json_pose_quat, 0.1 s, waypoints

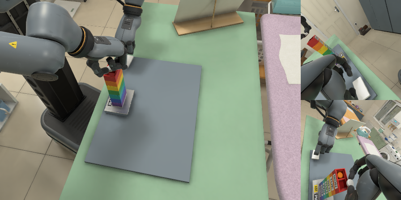R 489 -110 203, 3 -3 -100, 41 91 -2, 5, tips 16 30 107, 25 59 109, 6 44 69, -13 41 61. L 391 71 67, 1 0 -100, -21 98 0, 15, tips 17 -24 108, 26 -68 109, 6 -44 75, -13 -40 66. Base. Camera 800 -404 674, -30 46 -83, 86 52 -2
{"right": {"position": [0.489, -0.110, 0.203], "rotation": [0.017, 0.210, 0.977, -0.013], "gripper": 0.005, "thumb": [0.016, 0.030, 0.107], "index": [0.025, 0.059, 0.109], "middle": [0.006, 0.044, 0.069], "ring": [-0.013, 0.041, 0.061]}, "left": {"position": [0.391, 0.071, 0.067], "rotation": [0.004, -0.106, 0.994, 0.001], "gripper": 0.015, "thumb": [0.017, -0.024, 0.108], "index": [0.026, -0.068, 0.109], "middle": [0.006, -0.044, 0.075], "ring": [-0.013, -0.040, 0.066]}, "base": [0.000, 0.000, 0.000]}

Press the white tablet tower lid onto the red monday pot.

{"right": {"position": [0.488, -0.110, 0.199], "rotation": [0.016, 0.211, 0.977, -0.012], "gripper": 0.000, "thumb": [0.018, 0.033, 0.106], "index": [0.025, 0.057, 0.107]}, "left": {"rotation": [0.003, -0.110, 0.994, 0.000], "index": [0.025, -0.068, 0.109], "middle": [0.006, -0.044, 0.074]}}
